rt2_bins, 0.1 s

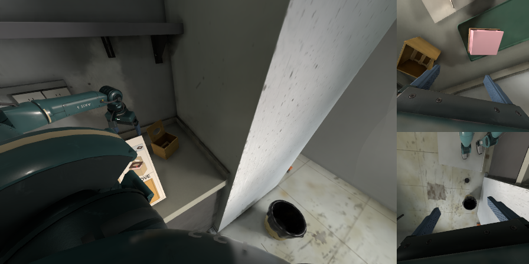R 346 -231 1217, 0 0 -100, 0 100 0, 110. L 251 665 1027, 7 17 -98, -60 79 10, 102. Base. Head 41 39. Camera 94 57 1443, 58 51 -63, 66 -75 0

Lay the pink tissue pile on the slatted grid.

0 128 128 128 128 128 128 0 115 134 117 127 124 135 0 128 128 128 128 128
